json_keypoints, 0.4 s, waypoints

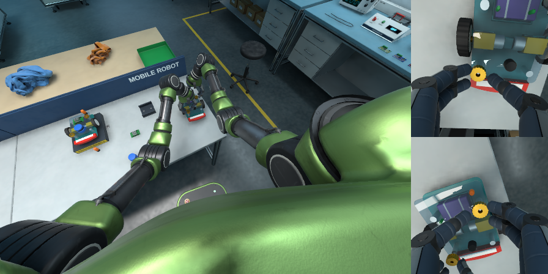R 712 -170 942, -1 -3 -100, -17 -98 3, 23, tips 0 -21 145, 12 19 146, -12 20 147. L 617 -90 942, 0 4 -100, 4 -100 -4, 22, tips 0 20 145, 12 -19 147, -12 -19 146. Base. Camera 93 -21 1633, 41 -14 -90, -33 -94 0
{"right": {"points": [712.9, -165.9, 1062.1, 715.6, -148.6, 941.5, 708.3, -190.8, 942.9], "thumb": [0.0, -20.5, 145.4], "index": [11.5, 19.2, 146.4], "middle": [-11.5, 19.7, 146.5]}, "left": {"points": [617.9, -94.7, 1062.3, 618.3, -111.3, 941.6, 616.7, -69.2, 943.1], "thumb": [0.0, 20.1, 145.4], "index": [11.5, -19.0, 146.7], "middle": [-11.5, -19.3, 146.5]}, "base": [0.0, 0.0, 0.000]}

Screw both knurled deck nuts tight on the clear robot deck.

{"right": {"points": [711.4, -165.1, 1064.7, 712.7, -151.6, 944.2, 710.6, -187.2, 945.4], "thumb": [0.0, -16.4, 145.4], "index": [11.5, 15.5, 146.4], "middle": [-11.5, 15.1, 146.5]}, "left": {"points": [618.5, -94.9, 1063.1, 620.2, -107.9, 942.5, 614.7, -72.7, 943.9], "thumb": [0.0, 16.8, 145.2], "index": [11.5, -15.3, 146.7], "middle": [-11.5, -14.9, 146.5]}, "base": [-0.2, -0.4, 0.000]}
